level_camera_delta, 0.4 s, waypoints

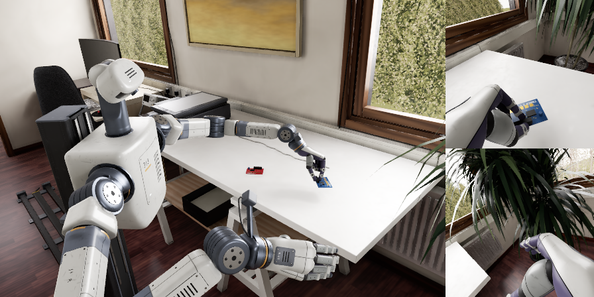R 149 531 588, 41 57 71, 88 -5 -46, 96, tips 15 -12 123, 21 106 124, 4 106 125, -13 107 122, -28 104 102. L 336 716 1191, 2 88 -47, -100 0 -5, 0, tips 15 -35 124, 17 -54 125, 6 -44 67, -10 -41 60, -22 -40 54. Base. Camera 1526, -3 42 91, 100 7 0

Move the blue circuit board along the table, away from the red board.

R500500500 L563519423500481500500t501491498i501510497m500499497r500498497l500498497 B500500500
